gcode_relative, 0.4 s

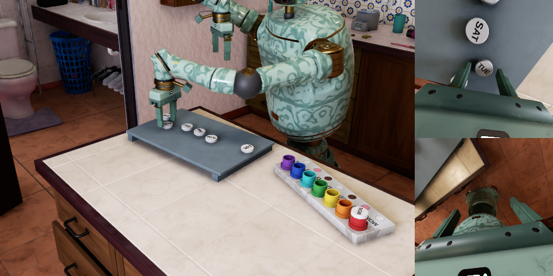R 355 -97 224, 0 0 -100, 0 -100 0, 110. L 626 84 62, -1 -1 -100, 83 55 -1, 56. Base. Camera 974 1478 701, -30 -84 -44, -94 34 -1

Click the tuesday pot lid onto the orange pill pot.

T2 G91 G1 X0.2 Y-0.2 Z-10.8
